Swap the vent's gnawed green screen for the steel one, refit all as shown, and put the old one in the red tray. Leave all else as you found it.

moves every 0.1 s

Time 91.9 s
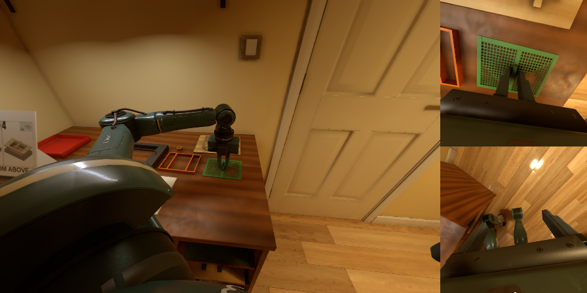C535 R592567262500600499571500430110e620524193 L505602362500600500599500484017e432550343 E545534

L499469510
L497464521
L495473534500499500500
L494487544501498501500
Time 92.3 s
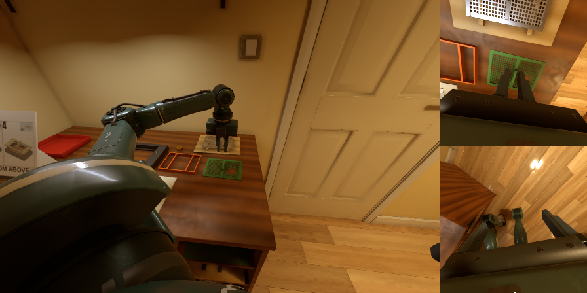C535 R592567263500600499571500430110e620524194 L504589371501600500599499485017e434547344 E545534

L492497551501497501500
L493500551500497500500
L493500551
L493500551501498500500
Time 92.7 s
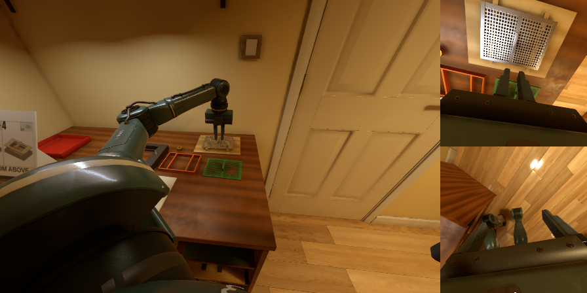C535 R592567263500600499571500430110e620524193 L501588395500600500599500489017e442547347 E545534

L494503541501498500500e523495506
L495506528
L497505516
hold
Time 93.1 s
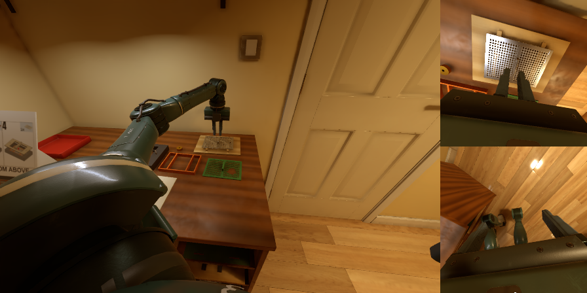C535 R592567262500600499571500430110e620524193 L499590406500600500600500490017e451546349 E545534

L500501501501499500500
hold
hold
L502508501
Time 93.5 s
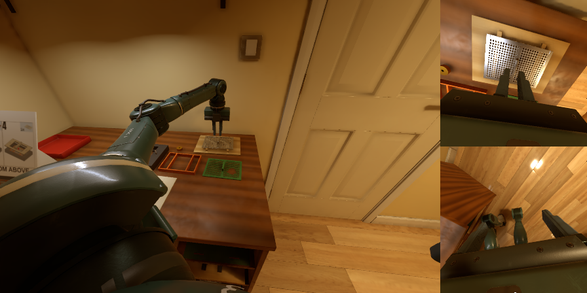C535 R592567262500600499571500430110e620524193 L499590406501600501600500491017e450546349 E545534

L503515501
L503518501500501501500
L502516501
L501514500
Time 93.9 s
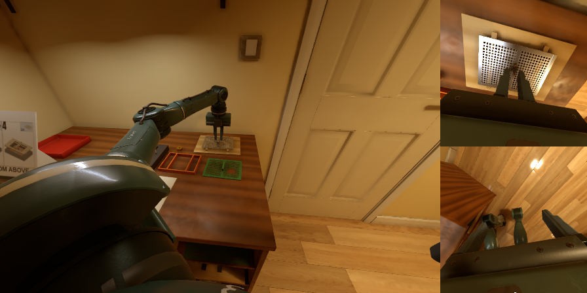C535 R592567262500600499571500430110e620524193 L500597406500600501600500490017e451549349 E545534

L500511500
L500507500
hold
hold
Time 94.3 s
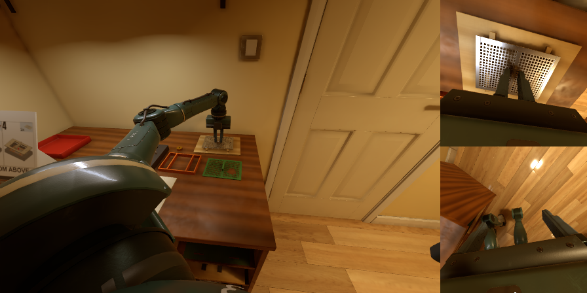C535 R592567262500600499571500430110e620524193 L500600406500600501600500490017e451550349 E545534

L500500500500500500483
hold
hold
hold
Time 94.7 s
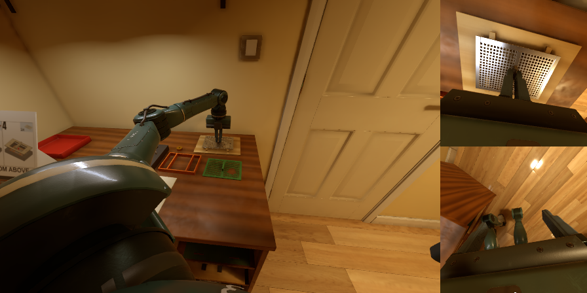C535 R592567263500600499571500430110e620524193 L500600406500600501600500490005e451550349 E545534

L500498500
L500492500
L500484500
L500480500
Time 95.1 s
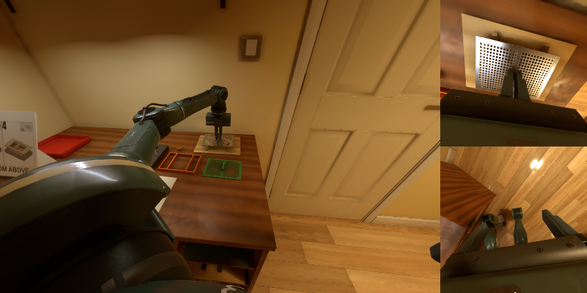C535 R592567262500600499571500430110e620524193 L500596406500600501600500490005e451549349 E545534

L500481500
L500488500
hold
hold
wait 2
